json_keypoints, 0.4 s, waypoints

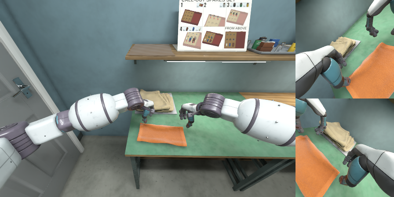R 692 -235 872, 0 -1 -100, 98 20 0, 46, tips 21 25 153, 30 91 155, 6 91 155. L 727 1 871, 1 0 -100, -91 41 -1, 46, tips 21 -25 153, 30 -91 155, 6 -91 154. Base. Head 0 37. Camera 223 0 1403, 80 0 -60, 0 -100 0
{"right": {"points": [691.2, -233.7, 992.3, 659.3, -241.5, 872.3, 724.1, -228.5, 872.4], "thumb": [20.8, 24.5, 153.0], "index": [29.7, 91.0, 154.6], "middle": [5.7, 91.0, 154.5]}, "left": {"points": [726.6, 0.6, 990.6, 697.3, 14.2, 870.4, 757.4, -12.5, 870.7], "thumb": [20.9, -24.9, 152.9], "index": [29.9, -90.9, 154.9], "middle": [5.9, -91.4, 154.4]}, "base": [0.0, 0.0, 0.000], "head": [0.000, 0.648]}

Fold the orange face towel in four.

{"right": {"points": [652.3, -268.1, 1010.4, 625.3, -291.8, 890.4, 680.7, -245.8, 890.4], "thumb": [21.8, 21.5, 153.0], "index": [29.7, 94.0, 154.6], "middle": [5.7, 94.0, 154.6]}, "left": {"points": [707.9, -51.6, 1011.0, 686.2, -24.4, 890.6, 731.1, -80.3, 891.3], "thumb": [21.0, -22.0, 152.9], "index": [29.9, -93.9, 154.9], "middle": [5.9, -94.4, 154.4]}, "base": [0.1, 0.0, 0.000]}
